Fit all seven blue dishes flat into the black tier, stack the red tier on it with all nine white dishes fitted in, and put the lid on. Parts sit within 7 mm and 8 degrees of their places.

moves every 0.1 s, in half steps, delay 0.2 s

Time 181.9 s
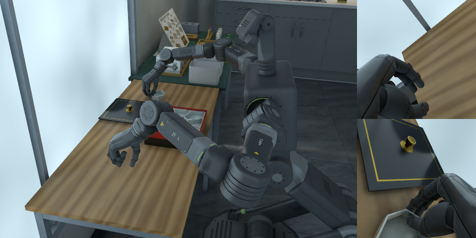C528 R469687663495600497418494443001t515538625i524553626m506554626r490540566l479539559e563623663 L464652464500600500598500479023t516472625i524434625m506434625r490459566l479461559e542617402

Rt502516493i498492496m500495496
Rt502515494r500500497
Rt502515495i498491497m499493497r500500497l501501498
R503488493500502500500r500500497l501501498
R507470485500504500500r500500497l500501498e514476504
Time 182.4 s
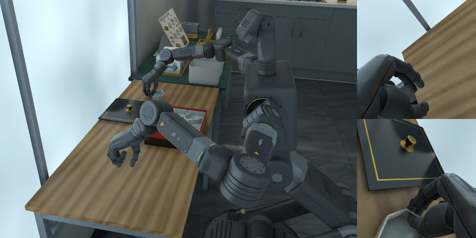C528 R469687663496600497418495443000t515539624i524552625m507553625r490540563l479540556e563623663 L464652464500600500598500479023t516472625i524434625m506434625r490459566l479461559e542617402

R511450466500510500500
R520436441501516498500t502515494r500501497l500500498
R526432417502522496500
R529432406502524496500t502516494m500494497r500501498l500501498
R530436399502526496500
